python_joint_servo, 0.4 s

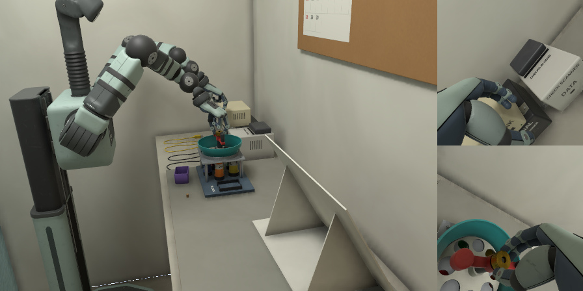R joints 142 -8 55 95 71 -19 33, 498 -28 191, 0 0 -100, 85 -53 1, 18, tips 11 24 104, 20 56 105, 5 53 104, -8 36 47. L joints 147 43 40 107 51 -3 -31, 540 259 197, 1 0 -100, -100 1 -1, 45, tips 12 -10 105, 20 -68 105, 6 -68 105, -9 -34 55. Torso joints 712. Base. Camera 289 -1309 620, 15 93 -35, 98 -18 -5
right.servo_j([2.470, -0.136, 0.963, 1.657, 1.237, -0.325, 0.576])
right.gripper.move(0.018)
right.move_thumb(0.011, 0.024, 0.104)
right.move_index(0.020, 0.056, 0.105)
right.move_middle(0.005, 0.053, 0.104)
right.move_ring(-0.008, 0.036, 0.047)
left.servo_j([2.559, 0.744, 0.693, 1.869, 0.886, -0.060, -0.542])
left.gripper.move(0.045)
left.move_thumb(0.012, -0.010, 0.105)
left.move_index(0.020, -0.068, 0.105)
left.move_middle(0.006, -0.068, 0.105)
left.move_ring(-0.009, -0.034, 0.055)
torso.move(0.712)
base.move(0.000, 0.000, 0.000)

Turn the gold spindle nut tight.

right.servo_j([2.497, 0.022, 0.962, 1.811, 1.043, -0.166, 0.321])
right.gripper.move(0.017)
right.move_middle(0.005, 0.054, 0.104)
right.move_ring(-0.008, 0.035, 0.048)
left.servo_j([2.558, 0.744, 0.692, 1.868, 0.885, -0.061, -0.544])
left.move_thumb(0.012, -0.011, 0.105)
